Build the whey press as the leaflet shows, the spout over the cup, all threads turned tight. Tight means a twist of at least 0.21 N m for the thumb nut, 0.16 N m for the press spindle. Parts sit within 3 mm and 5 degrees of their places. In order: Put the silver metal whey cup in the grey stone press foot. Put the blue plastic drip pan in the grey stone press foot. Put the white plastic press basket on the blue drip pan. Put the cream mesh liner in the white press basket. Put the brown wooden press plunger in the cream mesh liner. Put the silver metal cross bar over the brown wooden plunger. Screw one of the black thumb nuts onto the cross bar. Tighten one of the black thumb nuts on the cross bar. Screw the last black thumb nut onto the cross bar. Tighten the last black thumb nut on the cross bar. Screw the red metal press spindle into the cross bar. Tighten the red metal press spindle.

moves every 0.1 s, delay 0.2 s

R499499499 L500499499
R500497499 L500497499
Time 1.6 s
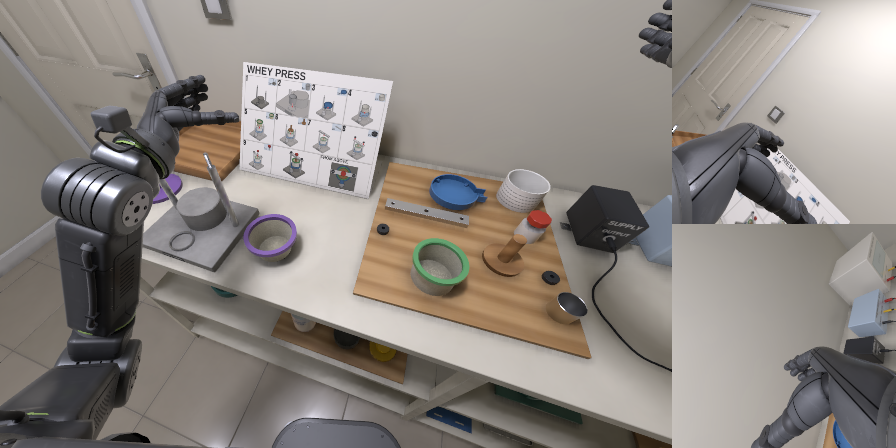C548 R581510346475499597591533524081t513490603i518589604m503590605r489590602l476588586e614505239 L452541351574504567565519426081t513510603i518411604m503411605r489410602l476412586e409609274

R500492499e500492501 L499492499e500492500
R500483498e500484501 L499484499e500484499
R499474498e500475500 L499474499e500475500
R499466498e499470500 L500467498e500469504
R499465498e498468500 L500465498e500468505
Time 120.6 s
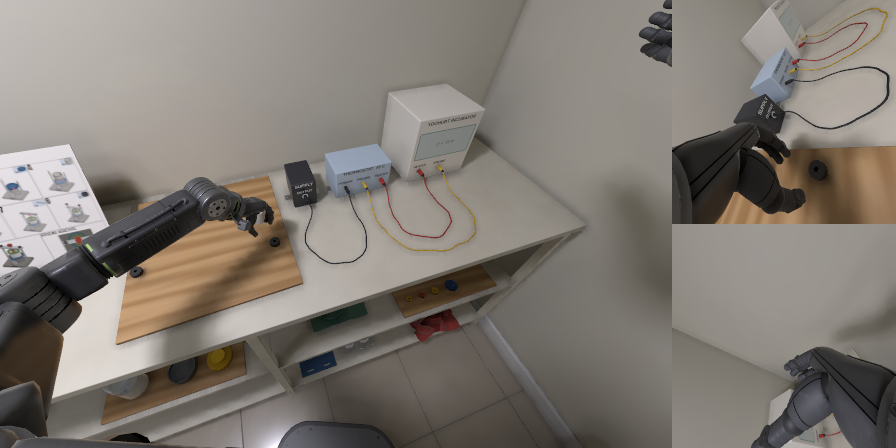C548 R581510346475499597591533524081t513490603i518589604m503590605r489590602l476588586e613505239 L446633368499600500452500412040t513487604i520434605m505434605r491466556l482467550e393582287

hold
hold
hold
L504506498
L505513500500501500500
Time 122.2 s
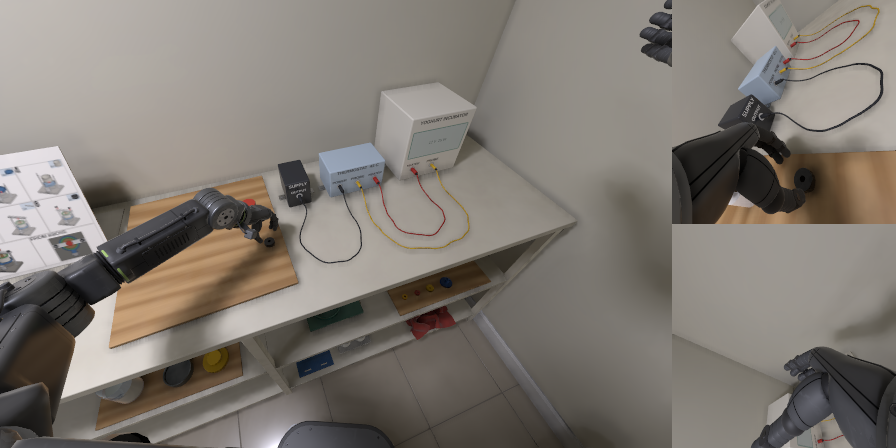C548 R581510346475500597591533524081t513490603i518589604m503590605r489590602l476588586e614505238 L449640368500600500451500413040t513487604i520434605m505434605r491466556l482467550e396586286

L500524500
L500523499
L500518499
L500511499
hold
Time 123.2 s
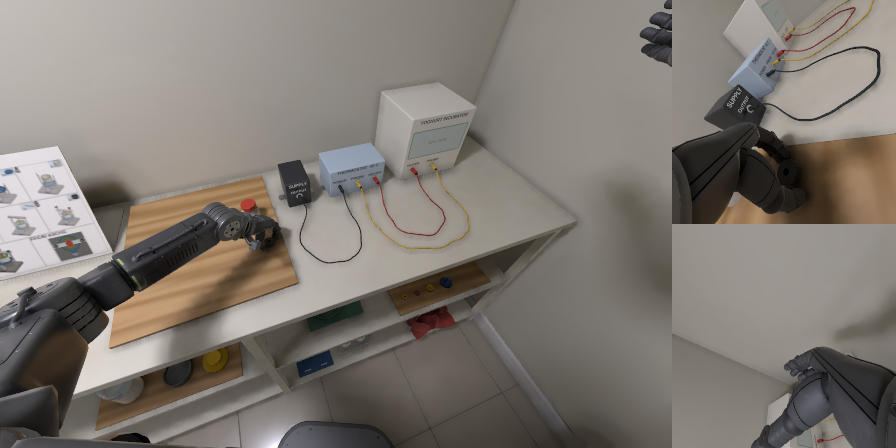C548 R581510346475500597591533524081t513490603i518589604m503590605r489590602l476588586e614505238 L449650368500600500451500413038t513486604i520436605m505436605r491466556l482467550e399590286

Lt500499500i500502500m500502500r501500500
Lt500497500i500505500m500505500
Li500504500m500504500
Lt500501500m500501500r499500500l500500501
Lt500494499m500501499l501500500
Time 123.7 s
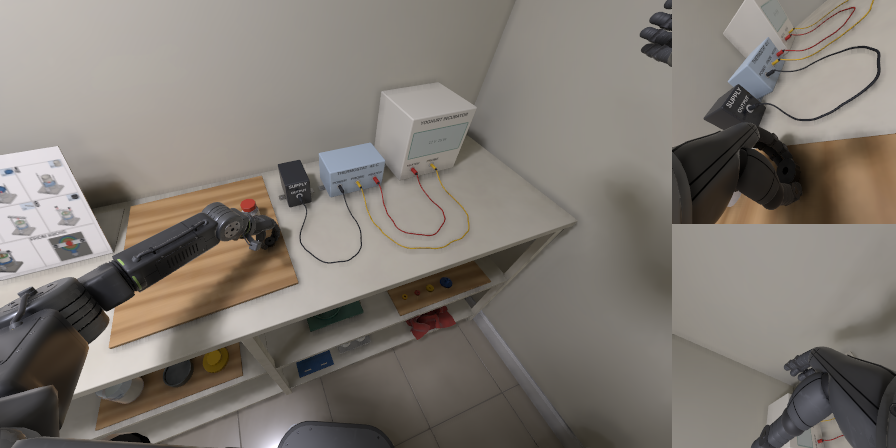C548 R581510346475500597591533524081t513490603i518589604m503590605r489590602l476588586e614505238 L449651368500600500451500413025t513480604i520443605m505443605r492466555l482467550e399590286

Lt501489497i500503499m500504498r499500498l501499498
L499498499t501485496i499504499m500505498
L500489499t501487497i499505499m500506498r500500497
L499478498500499500500i499507498m500507498l500500498
L496461496500497500500r500500498
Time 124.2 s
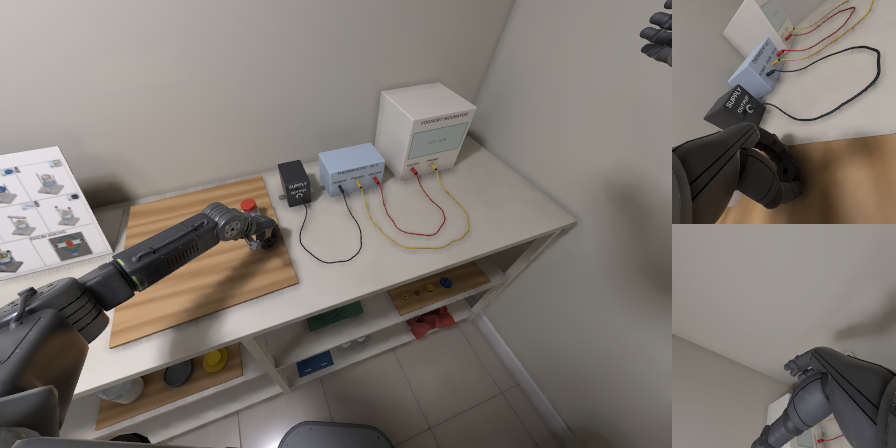C548 R581510346475500597591533524081t513490603i518589604m503590605r489590602l476588586e614505238 L449650368500600500451500413023t513478604i520443605m505442605r491466554l482467548e399589286

L491447494500496500500r500500498l500500498
L486436492500495500500t501487497i499506499r500500498l500500498
L484430490500494500500
L482428489499494500500r500500498l500499498e477468494
L482427489499493500500
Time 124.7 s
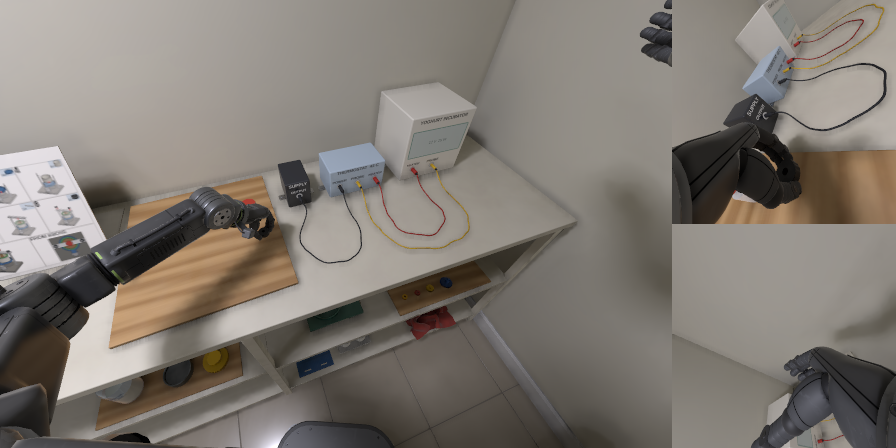C548 R581510346475500597591533524081t513490603i518589604m503590605r489590602l476588586e614505238 L447636367500600501454500411022t513478604i520444605m505443605r492466551l482467546e394584285

L482427488499493500500
L482427488499493500500r500499498l500499499
L482428488500494500500
L483431489500494500500
L485442490500495500500e492474498
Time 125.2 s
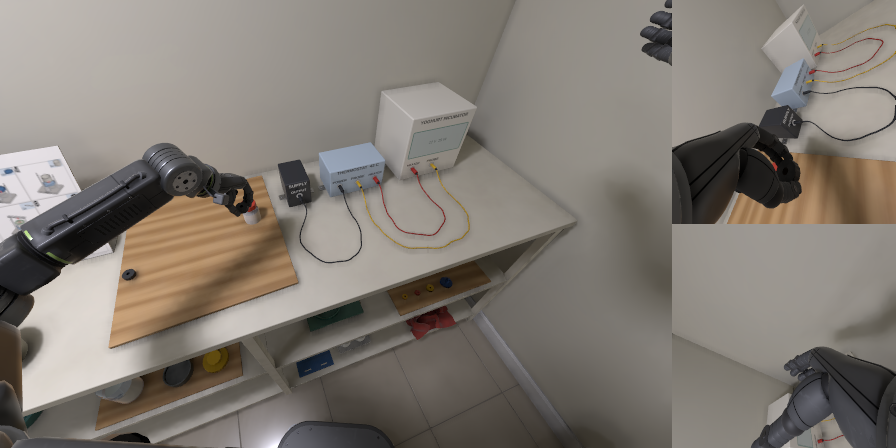C548 R581510346475500597591533524081t513490603i518589604m503590605r489590602l476588586e614505238 L439605363499600500463500407022t513478604i520444605m505443605r492466548l482465543e385570282

L489455493e493476498
L493472495499498500500r500499499e496481500
hold
hold
hold
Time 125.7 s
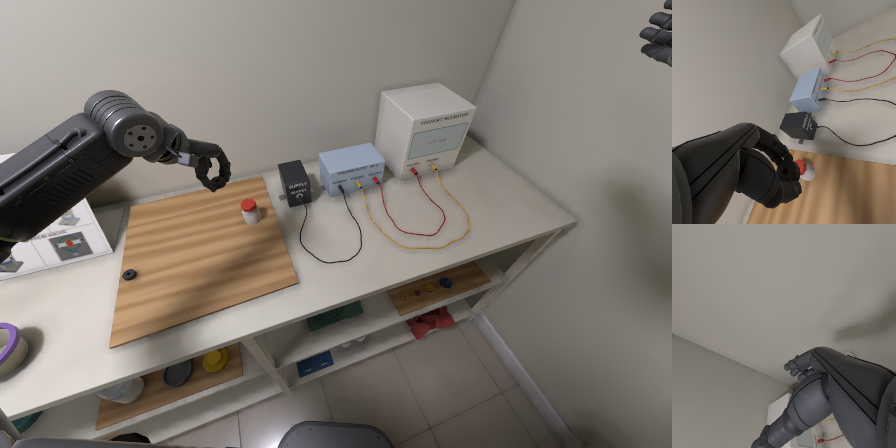C548 R581510346475500597591533524081t513490603i518589604m503590605r489590602l476588586e614505239 L434587360499600500468500405022t513478604i520444605m505443605r492465547l481465543e382562281

hold
hold
B500502503
B502508511
B504517524
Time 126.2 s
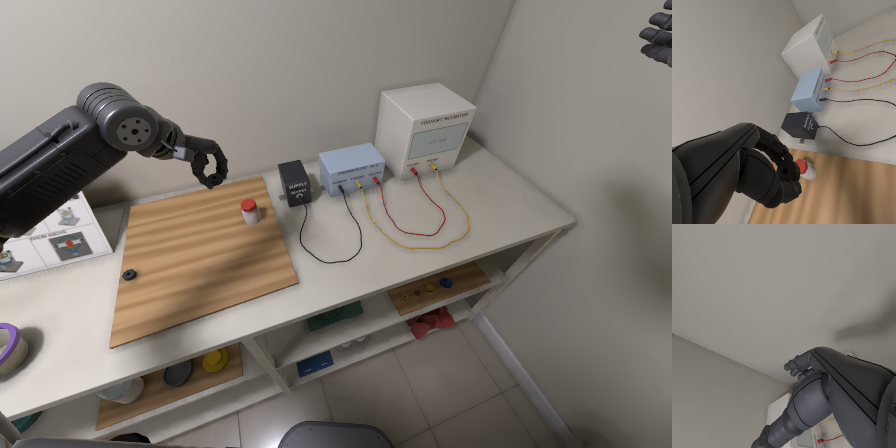C548 R581510346475500597591533524081t513490603i518589604m503590605r489590602l476588586e613505239 L434586360499600500469500405022t513478604i520444605m505443605r492465547l481465543e382562281

B506527537
B507536548
B508543558
B509548566
B509552572
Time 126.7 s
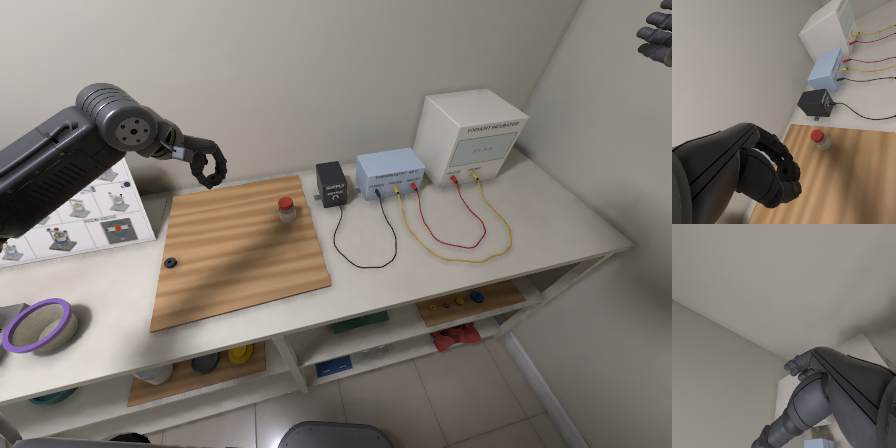C549 R580511346475500597591533524081t513490603i518589604m503590605r489590602l476588586e612505239 L433586360499600500469499405022t513478604i520444605m505443605r492465547l481465543e381562280

B509555575
B510556577
B510556577
B509554574
B509550568
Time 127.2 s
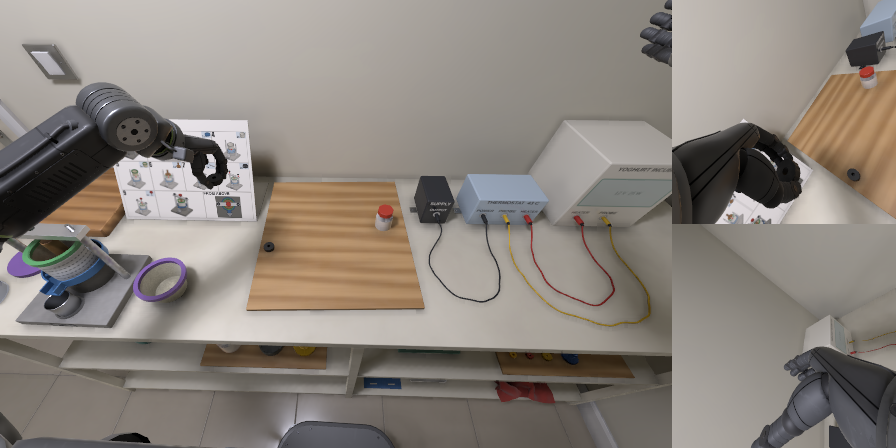C548 R581510345475500597591533524081t513490603i518589604m503590605r489590602l476588586e617505234 L434586360499600500469500405022t513478604i520444605m505443605r492465547l481465543e386562283

B508544561
B507538552
B506530541
B505521529
L504499499 B503512517
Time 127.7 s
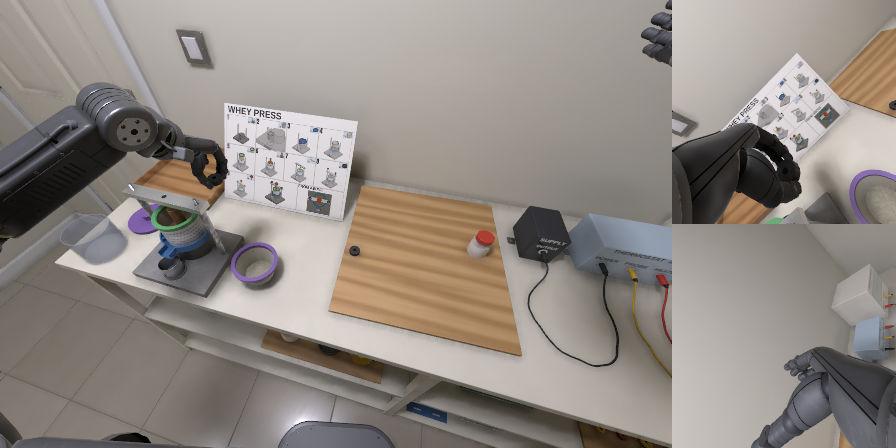C548 R582510345475500597592533524081t513490603i518589604m503590605r489590602l476588586e615506238 L435586360500600500469500405022t513478604i520444605m505443605r492465547l481465543e383561280

hold
hold
hold
hold
hold
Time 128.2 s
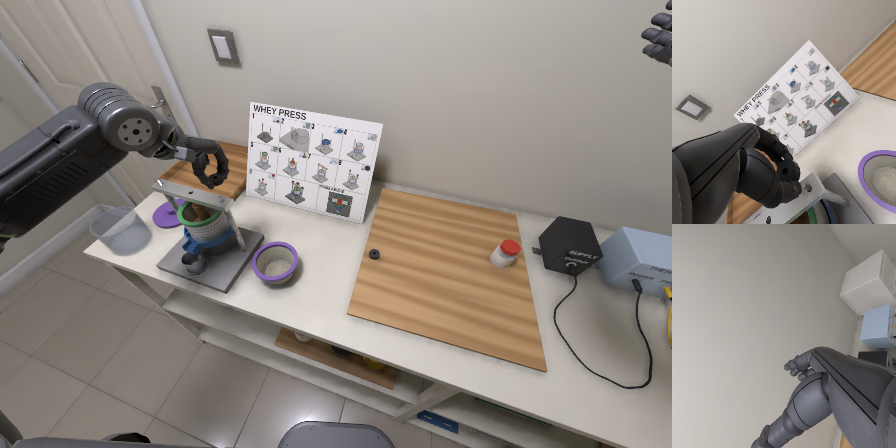C548 R581510346475499597591533524081t513490603i518589604m503590605r489590602l476588586e613506239 L434586360499600500469500405022t513478604i520444605m505443605r492465547l481465543e382562281

hold
hold
hold
hold
L498506499
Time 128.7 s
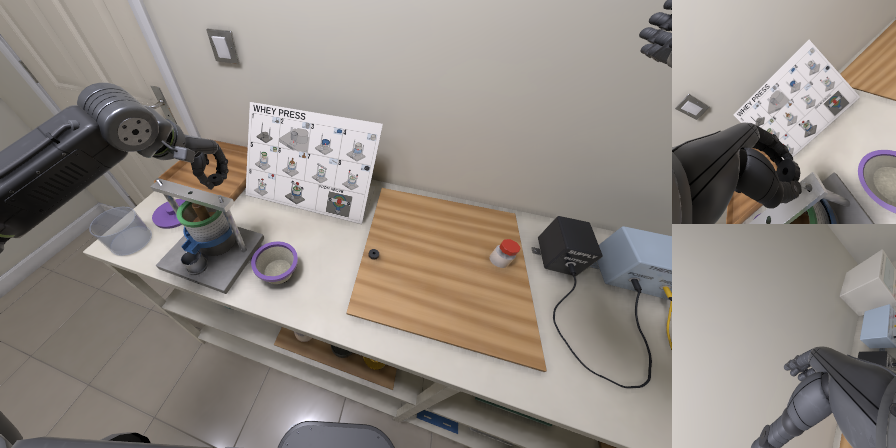C548 R581510346475500597591533524081t513490603i518589604m503590605r489590602l476588586e614505238 L434586360499600500469500405022t513478604i520444605m505443605r492465547l481465543e382562281

L494514501
L493520501
L495520500
L497515499
hold
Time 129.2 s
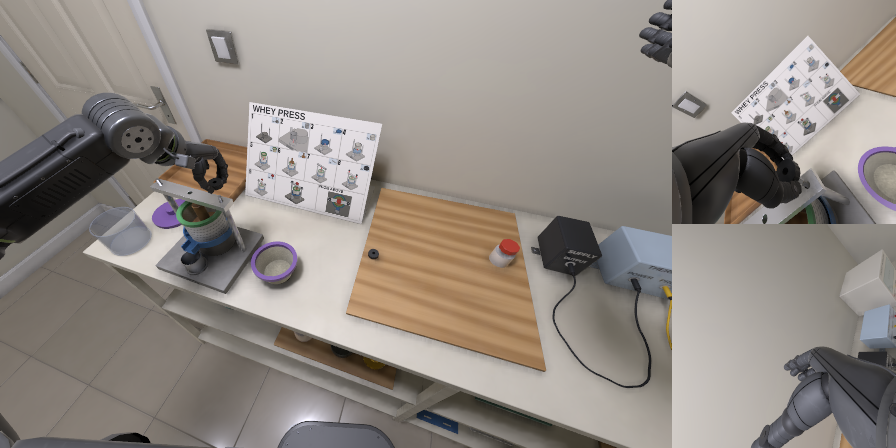C548 R581510346475500597591533524081t513490603i518589604m503590605r489590602l476588586e614505239 L433591360499600500469500405022t513478604i520444605m505443605r492465547l481465543e382563279

hold
L500501499
hold
hold
hold
L500502498
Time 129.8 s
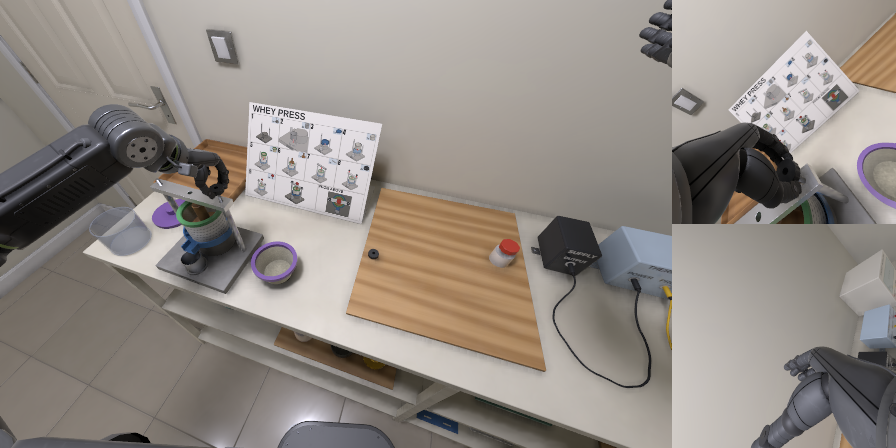C548 R581510346475500597591533524081t513490603i518589604m503590605r489590602l476588586e614505239 L432593361499600500469500405022t513478604i520444605m505443605r492465547l481465543e381564279

L500504497500500499500
L500505497
L500505498
L500505499
L500504499
L500503499
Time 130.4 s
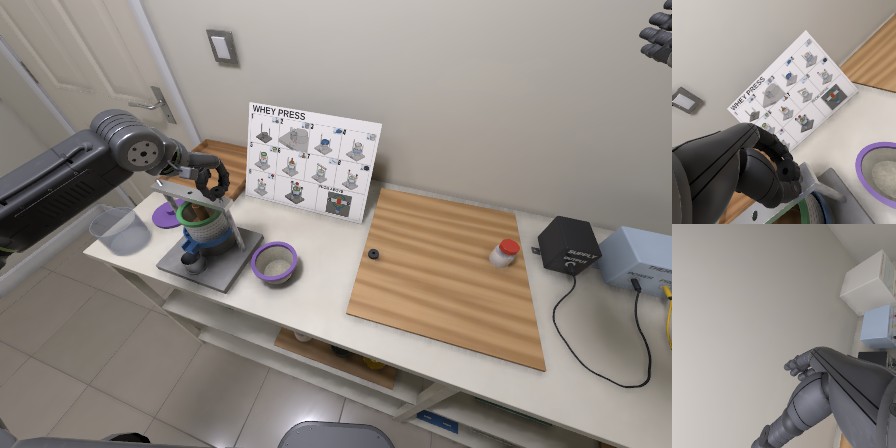C548 R581510346475500597591533524081t513490603i518589604m503590605r489590602l476588586e614505239 L432595360500600500469500405022t513478604i520444605m505443605r492465547l481465543e381564278

hold
hold
hold
L500502499
L500505499
L500507499
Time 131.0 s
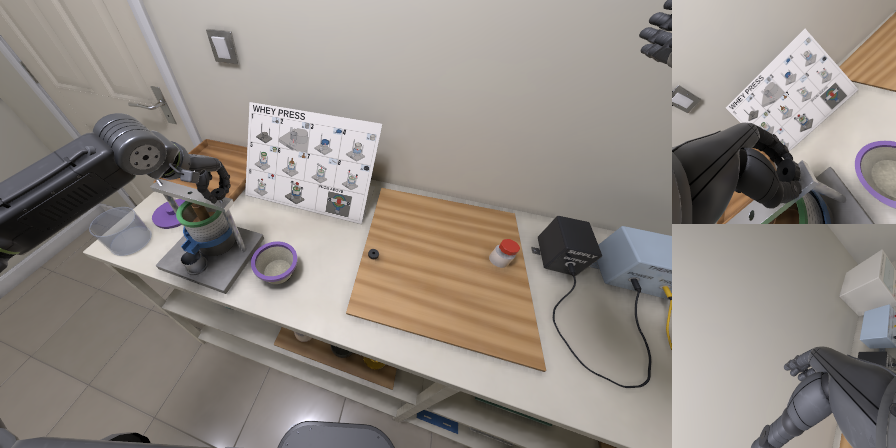C548 R581510346475500597591533524081t513490603i518589604m503590605r489590602l476588586e614505239 L432596360500600500469500405022t513478604i520444605m505443605r492465547l481465543e381565278

L500506498
hold
L500501499501501500500
L500500499501508500500
L500500499501515500500
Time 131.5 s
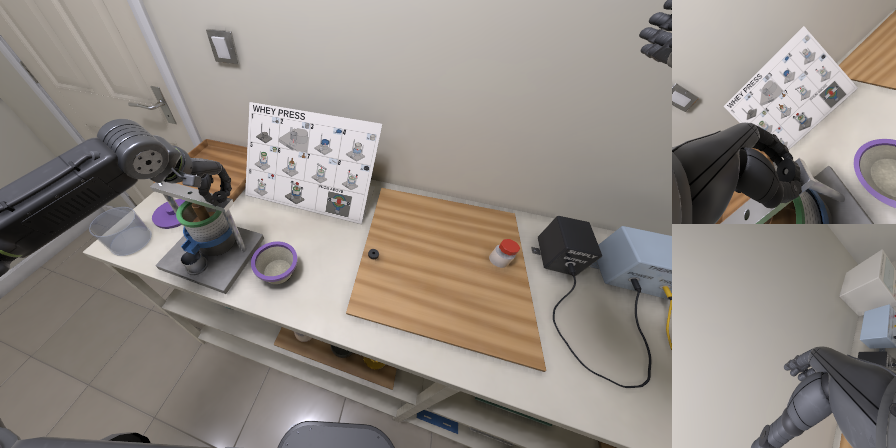C548 R581510346475500597591533524081t513490603i518589604m503590605r489590602l476588586e614505239 L432598360500600500469500405022t513478604i520443605m505443605r492465547l481465543e381565278

L500500499500521500500
L500500499500523500500
L500499499500518500500
hold
hold
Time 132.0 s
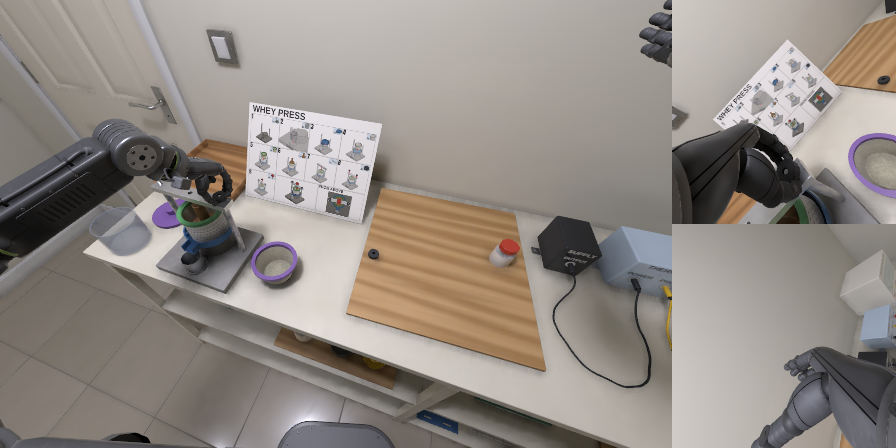C548 R581510346475500597591533524081t513490603i518589604m503590605r489590602l476588586e614505239 L432599360500600500449500414022t513478604i519443605m505443605r492465547l481465543e381565278

hold
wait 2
L500500498t500490498i500505499m499505499r500499500
L499500497t500497500i500502500m500502500r500499500
L498500495t500501500i500499500m500499500r500501500
L496499493i500499500r500501500
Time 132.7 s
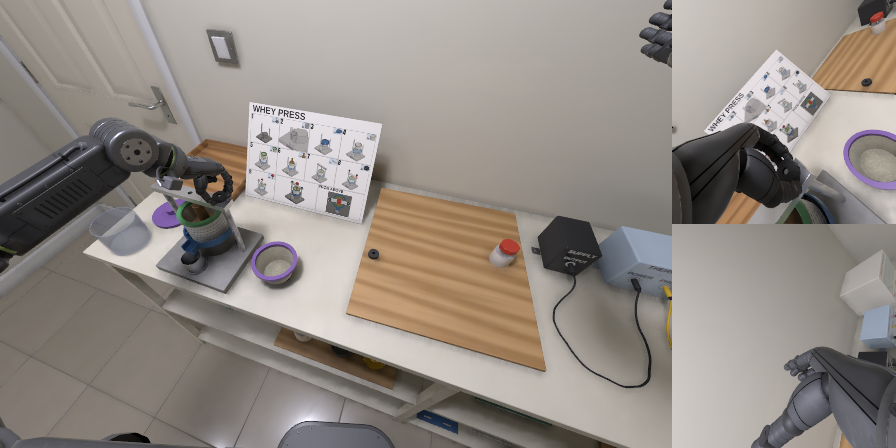C548 R581510346475500597591533524081t513490603i518589604m503590605r489590602l476588586e614505239 L432598360500600500444500417023t513478605i520443606m505443606r492464547l481465543e381565278

L495499491t500502500i500499500m500499500
L495499490t500503500i500499500m500499500
L499499486t500506500i499497499m500497499r500500501l500501501
L504500482t500511500i499492499m500493498r500502502l500500502
L506500477t499511500i499492499m501493498r500501505l500501503
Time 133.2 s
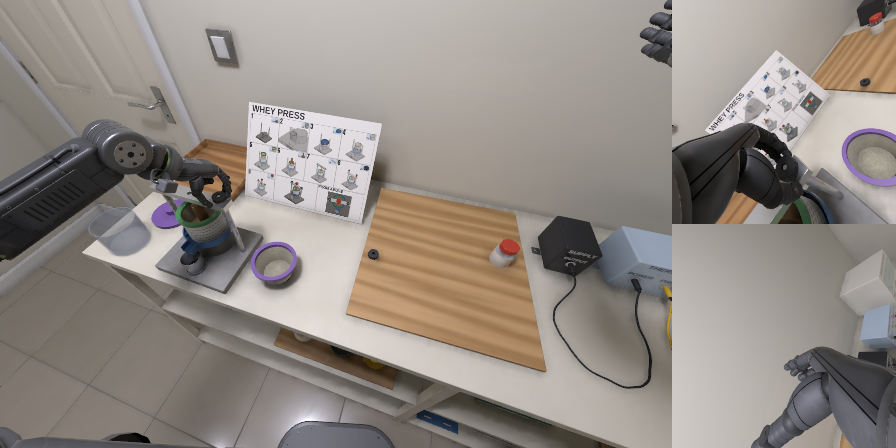C549 R581511346475500597591533524081t513490603i518589604m503590605r489590602l476588586e614505238 L431598357500600500444501417035t513481605i520435606m505434607r492465547l481465543e379564275

L504500474i500493499m501497498r500501503
L496499475i500498500r500500503l501502504
L486499479t500501500i501501500m500506499r500499503
L477499488m500509500r500499503l501501503
L472499497i500502500m498511500r500499503
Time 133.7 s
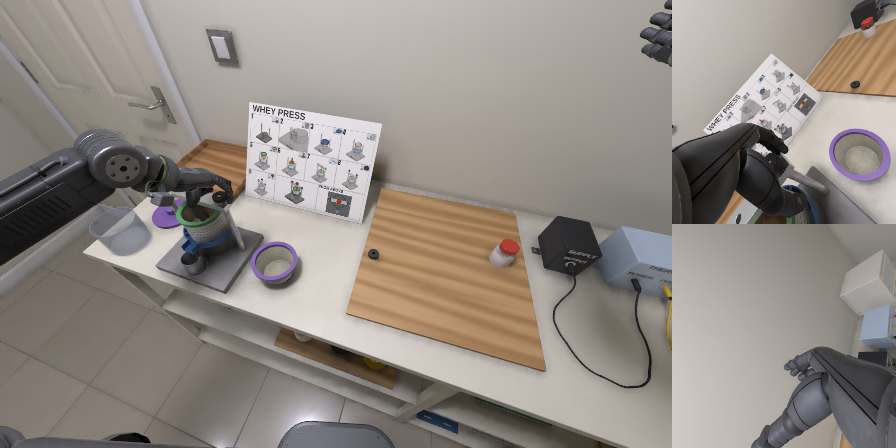C548 R581510346475500597591533524081t513490603i518589604m503590605r489590602l476588586e613505238 L431598350500600500443500418055t513492605i519428605m507421604r492466552l482467548e376562269

L472500508i500501500m497511500r500500502l500500501
L475501517m496506500
L486502524m498502500
L497501526m498499501
L509500522m500497501
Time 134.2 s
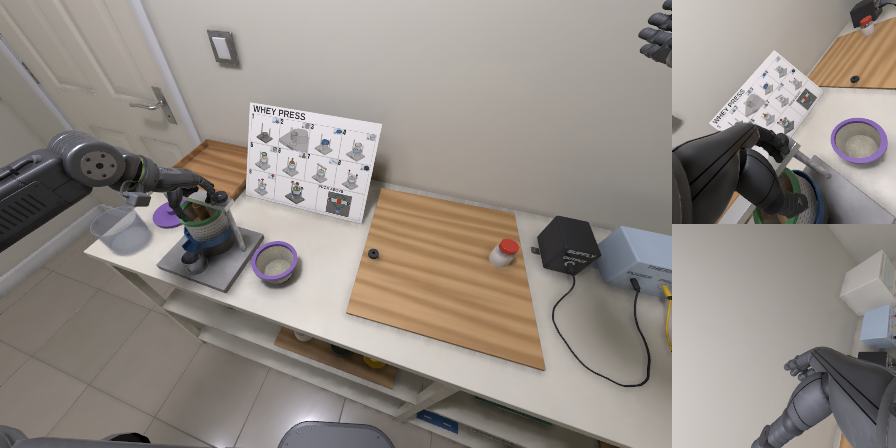C548 R581510346475499597591533524081t513490603i518589604m503590605r489590602l476588586e614505239 L423598352500600500443500418047t513492605i520431605m505433604r492466555l482467550e375561267

L519500515i500492500m501497501
L524500505i501489500m501497500
L526500496i502487501e503500506
L526499489i504489500
L522498483
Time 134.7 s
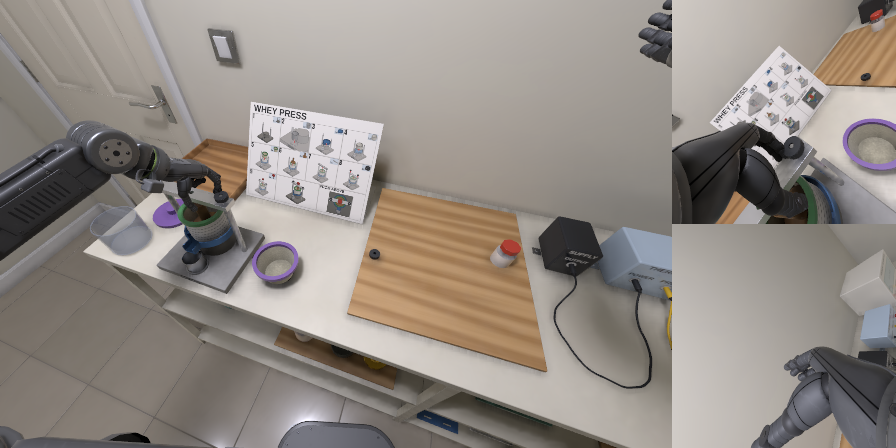C549 R581510346475500597592533524081t513490603i518589604m503590605r489590602l476588586e615505238 L426599358501600500444500417049t513492605i517430605m505430605r492466555l482467550e379564273

L514498479i502502500
L507500476i500505500
L496500476m501506500
L485500479i499504500m500508500
L477500487m499510500
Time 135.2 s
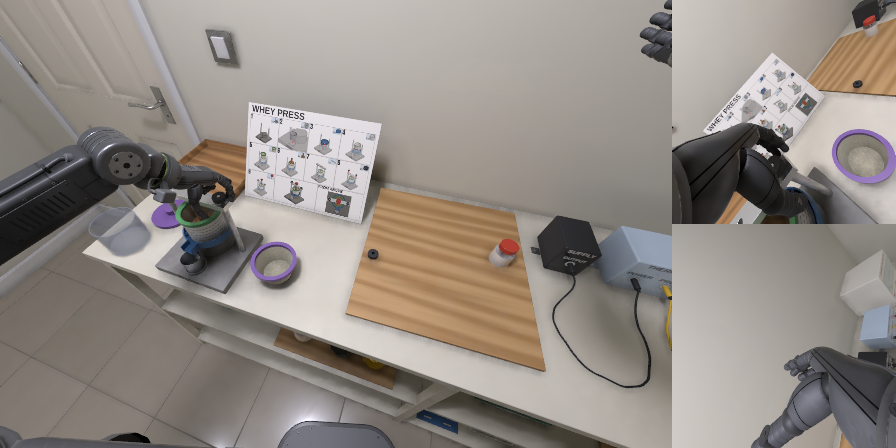C548 R581510346475500597591533524081t513490603i518589604m503590605r489590602l476588586e614505238 L432598352500600501444500417055t513492605i521427605m505423605r492466555l482467550e377563272

L472500497m498511499
L473501508m498508499
L477501518m498503499
L487501524m499500500
L497500526m499498501
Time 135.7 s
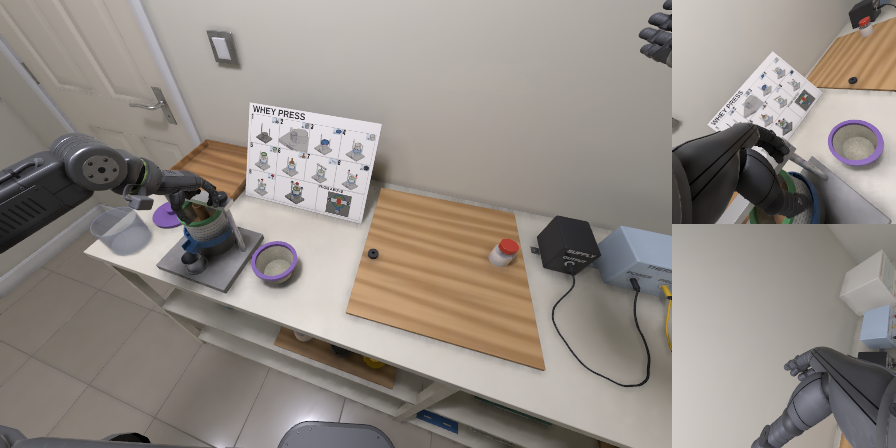C548 R581510346475499597591533524081t513490603i518589604m503590605r489590602l476588586e614505239 L424598350500600500443501418047t513492605i520429605m506435604r492466555l482467550e374560267

L509500522i500495500m500496501
L519500515i500492501m500495501
L524500505i501489501
L526500496i502488500
L526499488i503490500
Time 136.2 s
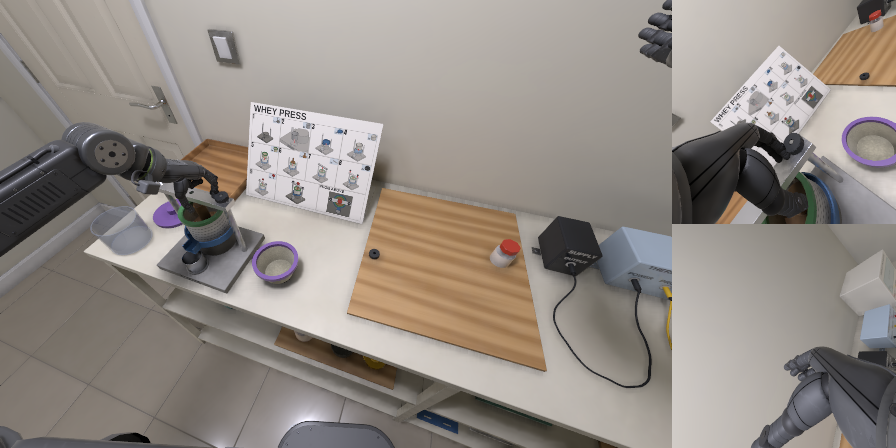C548 R581510346475500597592533524081t513490603i518589604m503590605r489590602l476588586e615505239 L425599358501600500444500417046t513492605i517435605m505431605r492466555l482467550e379563273

L522498483
L514498479i502502500
L507500476i500505500m501503499
L496500476i500506500m502506499
L485500479m501509499
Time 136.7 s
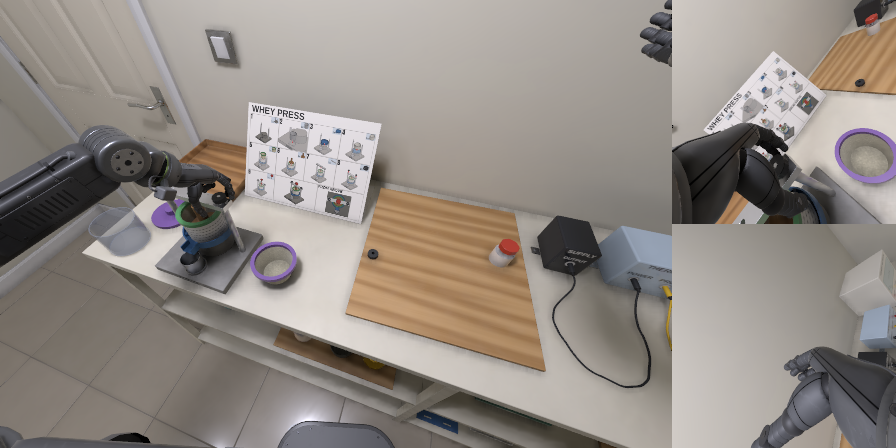C548 R581510346475500597591533524081t513490603i518589604m503590605r489590602l476588586e614505238 L432599353500600500444500417055t513492605i520426605m505423606r492466555l482467550e377564272

L477499487m500511499
L473499497m498511499
L473500508m498508499
L477502517m498502500
L487502524
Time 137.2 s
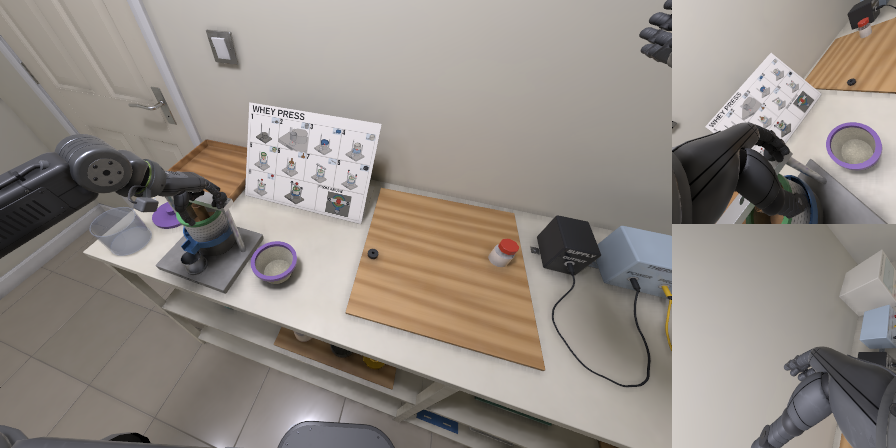C548 R581510346475499597591533524081t513490603i518589604m503590605r489590602l476588586e614505239 L425598350500600501443501418048t513492605i520429606m506434604r492466555l482467550e374561267

L498501526m499497501
L509500522i499496500m500495501
L519500515i500492500
L524500505i501488500
L525500496i502487500
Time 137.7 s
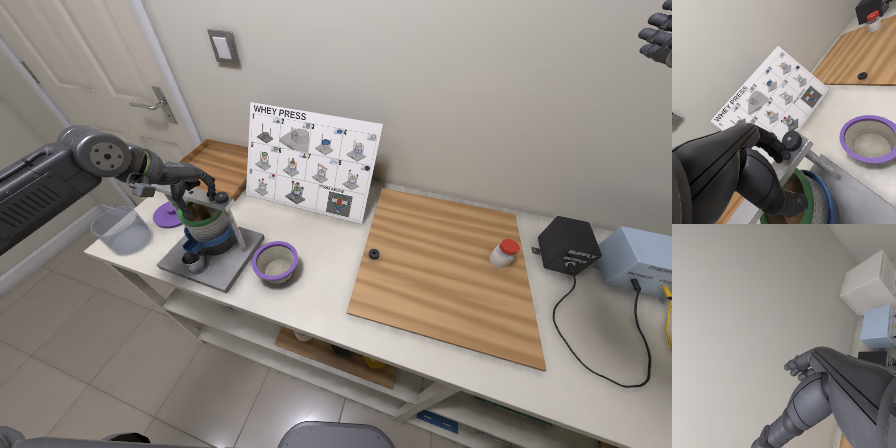C548 R581510346475500597592533524081t513490603i518589604m503590605r489590602l476588586e614505239 L423599357501600500444500417045t513492605i518438605m505432605r492466555l482467550e378563272

L520499492i502490499m500499500
Li504497500
Li502502500
Li501505501
hold
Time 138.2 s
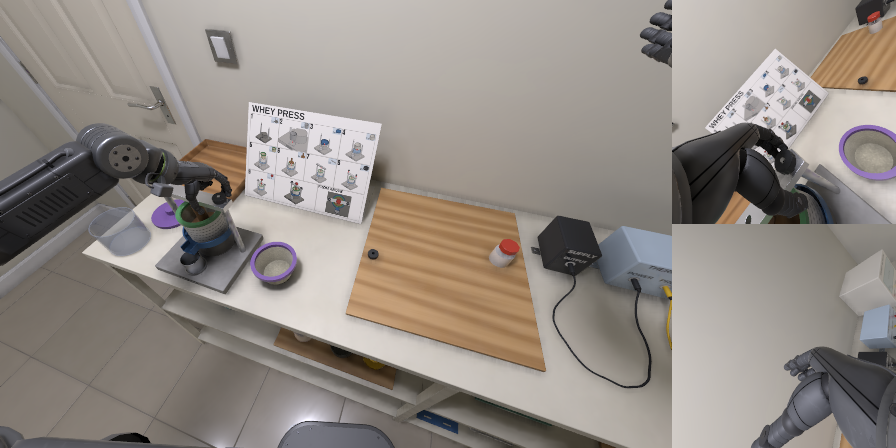C548 R581510346475500597591533524081t513490603i518589604m503590605r489590602l476588586e613505238 L429599357500600500444500417054t513492605i521424605m504427606r492466555l482467550e378564274

Li499504500m502504499
L502499498i499504500
L506499494i499504500m501504499
L509500489i499504500m501504499
L509500481i499504500m501505500
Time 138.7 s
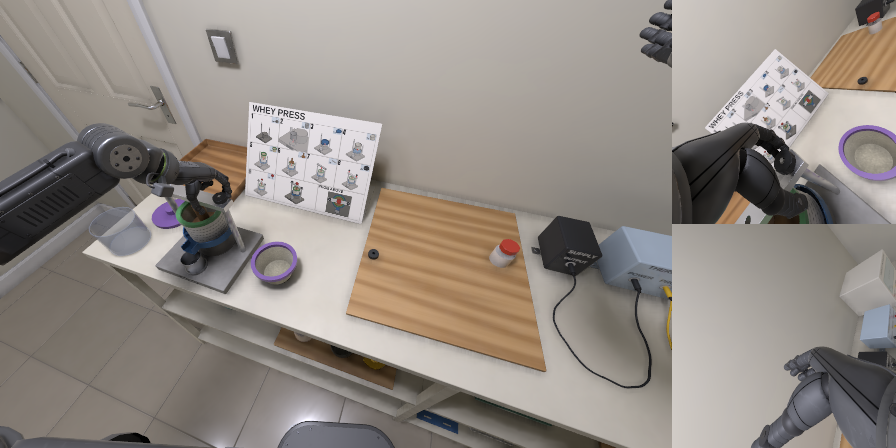C549 R581510346475500597591533524081t513490603i518589604m503590605r489590602l476588586e614505238 L430599356500600500444500417052t513492605i520428605m505427605r492466555l482467550e379565274

L506500475
L497499474i500499500m501509500
L486499478m500511499
L477500488m499512499
L472500498m498509498
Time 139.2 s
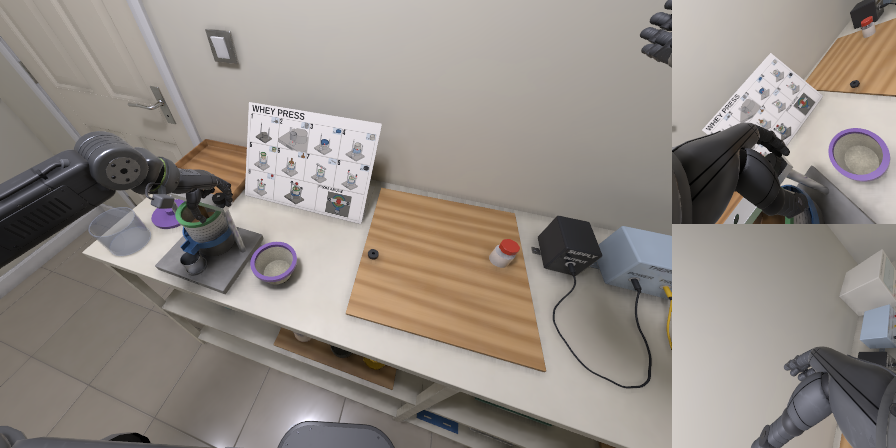C548 R581510346475499597591533524081t513490603i518589604m503590605r489590602l476588586e613505238 L431599349500600501443500418051t513492605i520430605m507428606r492466555l482467550e375563269

L473501509m498506499
L477502517m499501500e502500505
L487502524m499498501e507503516
L497500526m499495501
L509500521i500495500m499494501
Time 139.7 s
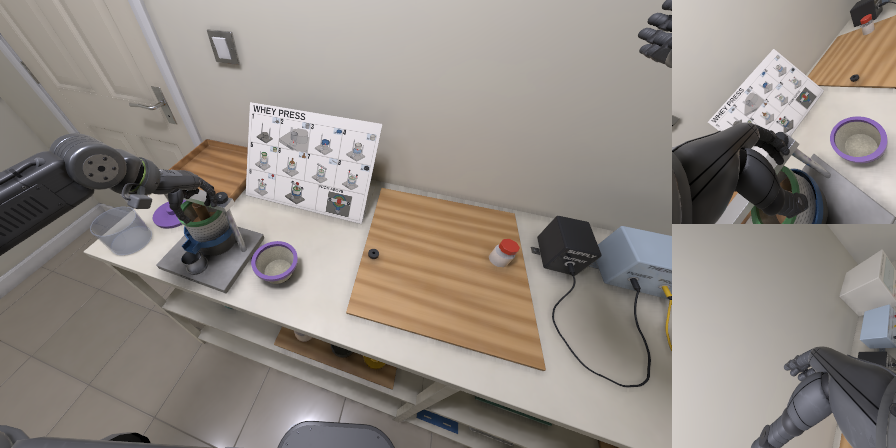C548 R581510346475500597591533524081t513490603i518589604m503590605r489590602l476588586e614505239 L423599352501600500443500418045t513492605i520433605m506436604r492466555l482467550e375561268

L518500515i500492500
L524500505i501489500
L526500496i503488500
L525499488i504490500
L522498483i504498500
